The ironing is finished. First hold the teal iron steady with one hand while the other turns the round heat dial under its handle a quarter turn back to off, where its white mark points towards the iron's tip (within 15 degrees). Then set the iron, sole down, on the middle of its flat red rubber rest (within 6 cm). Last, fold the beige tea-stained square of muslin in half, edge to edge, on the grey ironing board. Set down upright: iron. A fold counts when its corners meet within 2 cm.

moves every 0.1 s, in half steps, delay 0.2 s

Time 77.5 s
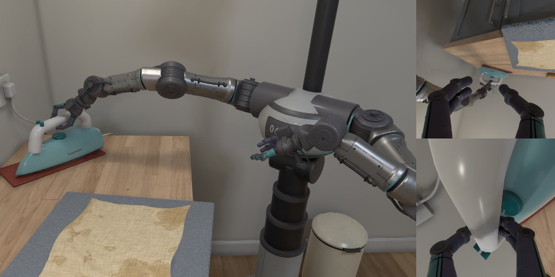C526 R389605486425565491564569467021t500482595i508514597m492516597e476568487 L533591423432554549450514415032t500522596i508479596m492479596e608590380

Rt500530483i500473483m500471484
hold
R502504498t500524489i500479489m500477489
Rt500509498i500492498m500492498
R502500498t500501500i500501500m500501500
Rt500501500
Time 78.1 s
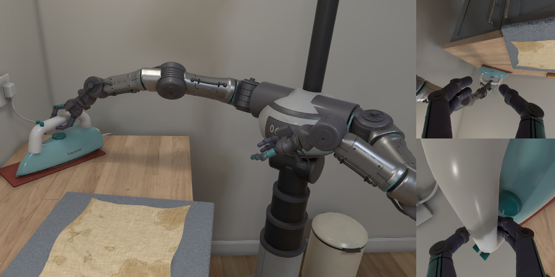C526 R389605486424565491564569467023t500480596i508513597m492515597e476569487 L533591423432554549450514415032t500522596i508479596m492479596e608590380

R504498498t500501500i500501500m500501500
R504498500t500501499i500501500m500501500
R504498500t500500499i500503500m500503500
R502496500t500496499i500508499m500508500
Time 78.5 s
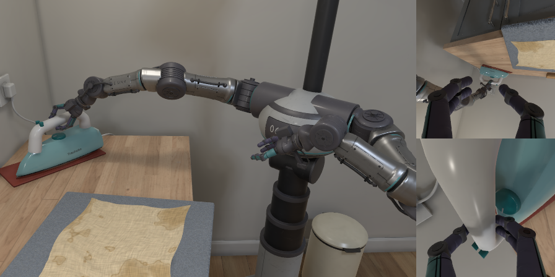C526 R389605486425565490564569467028t500477596i508515597m492517597e476568486 L533591423432554549450514415032t500522596i508479596m492479596e608590380

R502494500t500491500i500512500m500511500
R502492502t500488500i500514500m500512500
R504492502t500489500i500513500m500512500
R504492502t500494500
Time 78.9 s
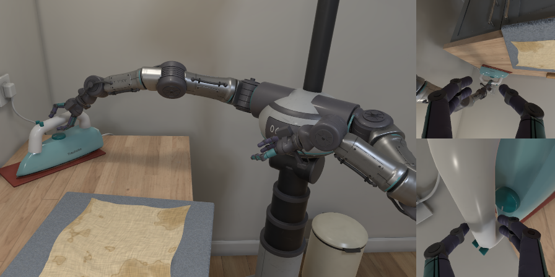C526 R389604486425565491564569467041t500471596i508524597m492525597e476567486 L533591423432554549450514415032t500522596i508479596m492479596e608590380

R502492500t500499500
R500494500
hold
hold
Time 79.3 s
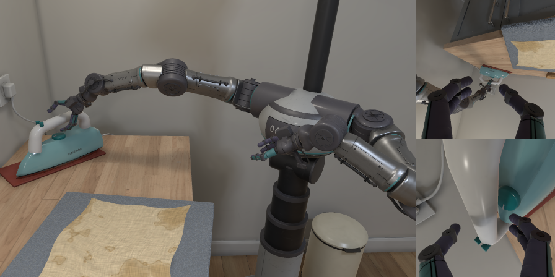C526 R390602486425565490564569467059t500464596i508534597m492534597e477566486 L533591423432554549450514415032t500522596i508479596m492479596e608590380

R510488501t500504500i500499500m500499500 L488508499494496497500
R520476504t500508500i500495500m500496500 L474516497485490493500
R533460505t500511500i500492500m500492500 L461524496477486490500
R541446504t500510500i500489500m500490500 L453528496473482487500
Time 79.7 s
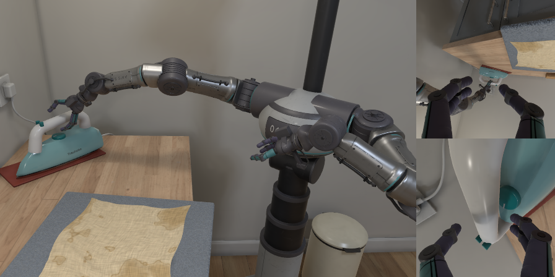C526 R392600486425565490564569467054t500468596i508533597m492533597e478561485 L530593423431558543453510412032t500522596i508479596m492479596e605589380

R544444498496502496500t500499500i500499500m500499500 L449530497473480487500
R545450490493506493500t500505499i500493499m500494499 L447532495471480487500
R540466476489512487500t500501500i500499500m500499500 L447534495470482485500
R531484463484516481500t500504500i500495500m500495500 L447532495470482485500
